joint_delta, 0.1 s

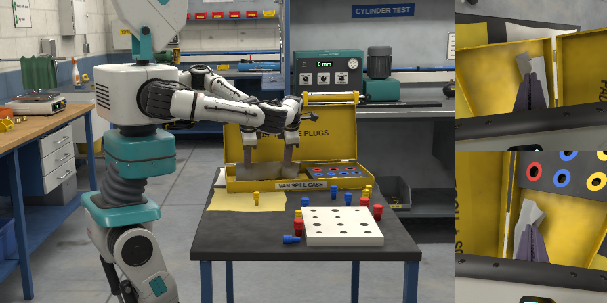R joints 77 24 -81 73 -93 63 69, 596 -22 80, 19 43 -88, -34 -81 -47, 2. L joints 94 -2 -107 83 82 -99 62, 460 37 80, 19 44 -88, 34 81 48, 2. Torso joints 371. Base. Camera -475 -1713 576, 43 88 -22, 90 -44 -3

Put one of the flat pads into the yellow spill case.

R482527504520503485488498 L486475495482494500511498 B500500500
